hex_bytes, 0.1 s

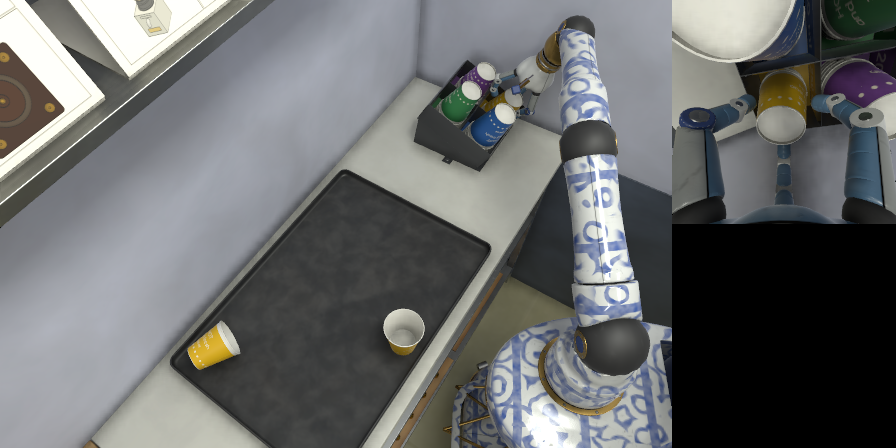R 374 979 1019, -31 92 23, -19 -30 94, 70, tips 0 -43 147, 37 21 146, -37 22 146. Base. Camera 1111, -6 83 56, 100 7 0

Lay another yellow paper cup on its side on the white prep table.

8007FB768800800800801800800800800800800800800800800800800
